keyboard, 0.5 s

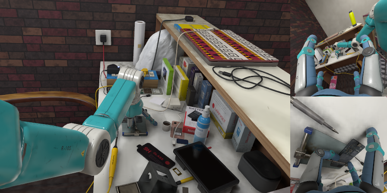R -14 522 695, 4 96 28, 9 -28 95, 33, tips 0 -6 110, 84 0 117, 0 40 124, -87 0 116. L -567 131 389, 97 7 22, 23 -31 -92, 126, tips 0 73 123, 73 0 123, 0 -73 123, -73 0 123. Camera 528, 3 51 86, 100 -7 0

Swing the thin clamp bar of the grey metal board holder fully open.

R> f1 s2 i1 x16 thumb 0 13 -5 index -7 0 3 middle 0 -20 -13 ring 7 0 5
